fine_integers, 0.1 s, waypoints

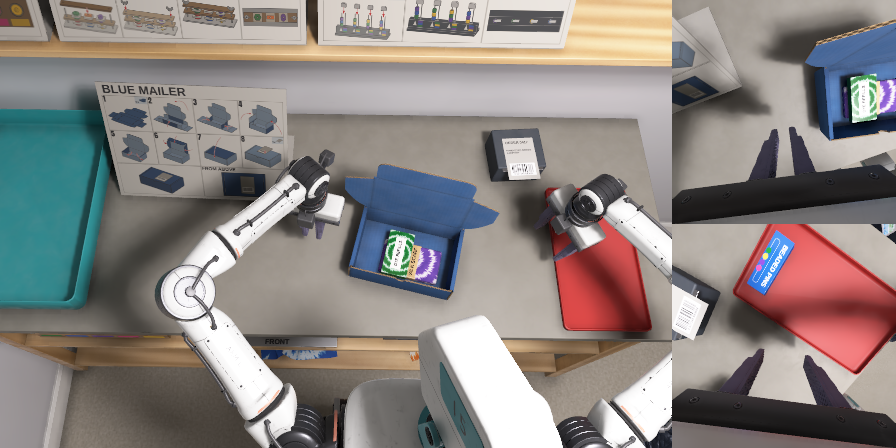R 505 -292 894, 4 2 -100, -89 -45 -4, 72. L 492 246 922, 0 0 -100, -21 -98 0, 20. Base. Camera 8 183 2127, 39 1 -92, 4 -100 1
50491,-29199,89427,-26435,16317,-313,7248,49227,24570,92155,31224,-3302,-25,1986,0,0,0

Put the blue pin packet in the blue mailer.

52618,-31105,89054,-25935,17174,-557,7248,49223,24562,92188,31218,-3304,-36,1986,-21,-4,-2
